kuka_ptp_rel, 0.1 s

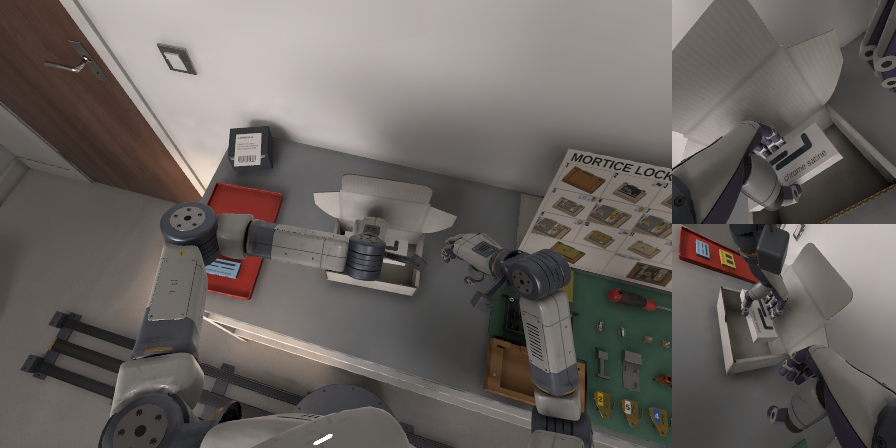R joints 19 30 -10 121 51 -93 -11, 479 -189 146, 0 0 -100, 71 71 0, 47, tips 15 16 124, 21 78 125, 4 77 125, -13 78 122, -27 80 109. L joints 73 22 -94 110 34 -86 91, 510 3 106, 0 0 -100, -100 0 0, 53, tips 15 -13 124, 21 -81 125, 4 -82 125, -13 -82 122, -27 -79 109. Torso joints 777. Base. Camera 162 -4 946, 42 12 -90, 20 -98 -4

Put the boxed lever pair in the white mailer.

R: PTP_REL {A1 -0.09, A2 0.06, A3 0.13, A4 -0.06, A5 0.11, A6 0.08, A7 -0.12}
R: GRIP(47.0)
L: PTP_REL {A1 -1.56, A2 -0.58, A3 -1.33, A4 -1.69, A5 -1.97, A6 1.52, A7 0.69}
L: GRIP(38.3)
